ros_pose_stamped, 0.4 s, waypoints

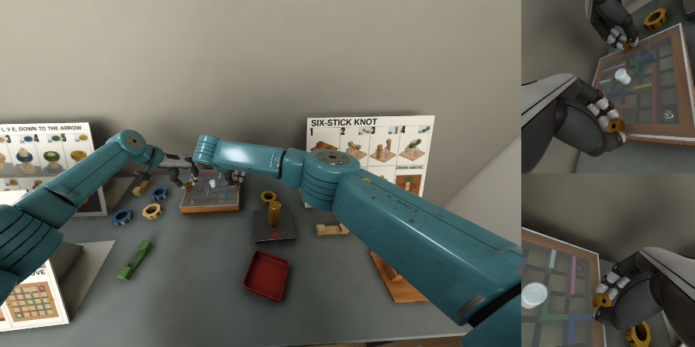R 648 -47 59, 0 0 -100, 73 -69 0, 17, tips 13 30 124, 24 61 125, 7 63 125. L 681 121 59, 0 -1 -100, -46 89 -1, 17, tips 16 -30 124, 23 -63 126, 6 -61 125. Base. Head -14 41. Camera 180 -21 499, 73 -18 -66, -24 -97 0
right_pose: {position: {x: 0.6479, y: -0.0471, z: 0.0587}, orientation: {x: 0.919, y: 0.395, z: 0.001, w: 0.000}}
right_gripper: {position: 0.0166}
right_thumb: {thumb_x: 0.0130, thumb_y: 0.0302, thumb_z: 0.1238}
right_index: {index_x: 0.0244, index_y: 0.0605, index_z: 0.1250}
right_middle: {middle_x: 0.0066, middle_y: 0.0631, middle_z: 0.1249}
left_pose: {position: {x: 0.6805, y: 0.1212, z: 0.0589}, orientation: {x: 0.235, y: -0.972, z: 0.004, w: 0.001}}
left_gripper: {position: 0.0169}
left_thumb: {thumb_x: 0.0163, thumb_y: -0.0300, thumb_z: 0.1242}
left_index: {index_x: 0.0233, index_y: -0.0631, index_z: 0.1256}
left_middle: {middle_x: 0.0061, middle_y: -0.0608, middle_z: 0.1249}
base: {forward: 0.0000, left: 0.0000, turn_left: 0.000}
head: {pan: -0.246, tilt: 0.717}

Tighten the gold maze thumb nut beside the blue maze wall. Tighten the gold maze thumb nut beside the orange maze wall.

right_pose: {position: {x: 0.6475, y: -0.0467, z: 0.0593}, orientation: {x: 0.919, y: 0.394, z: 0.000, w: 0.000}}
right_gripper: {position: 0.0192}
right_thumb: {thumb_x: 0.0135, thumb_y: 0.0292, thumb_z: 0.1237}
right_index: {index_x: 0.0244, index_y: 0.0619, index_z: 0.1250}
right_middle: {middle_x: 0.0065, middle_y: 0.0642, middle_z: 0.1250}
left_pose: {position: {x: 0.6799, y: 0.1215, z: 0.0586}, orientation: {x: 0.234, y: -0.972, z: 0.001, w: 0.001}}
left_gripper: {position: 0.0197}
left_thumb: {thumb_x: 0.0162, thumb_y: -0.0289, thumb_z: 0.1242}
left_index: {index_x: 0.0233, index_y: -0.0643, index_z: 0.1256}
left_middle: {middle_x: 0.0061, middle_y: -0.0630, middle_z: 0.1250}
base: {forward: 0.0001, left: 0.0002, turn_left: 0.000}
head: {pan: -0.240, tilt: 0.716}
